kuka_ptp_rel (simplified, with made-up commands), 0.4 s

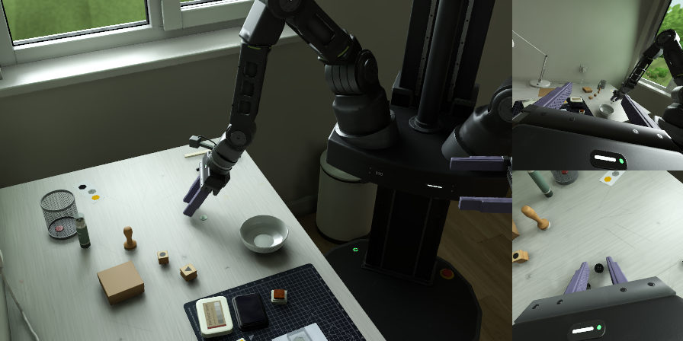R joints 15 24 -31 134 35 -23 163, 354 -528 20, 24 -48 -85, -89 -45 0, 40. L joints 77 16 55 128 59 69 44, 433 108 332, 25 -97 -7, -97 -25 1, 110. Torso joints 532. Camera 1405 70 1025, -75 -29 -60, -37 93 0

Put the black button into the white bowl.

R: PTP_REL {A1 2.30, A2 0.67, A3 1.98, A4 -0.72, A5 -0.37, A6 -0.41, A7 -0.08}
L: PTP_REL {A1 -0.05, A2 -0.02, A3 0.03, A4 -0.01, A5 0.04, A6 -0.05, A7 0.04}
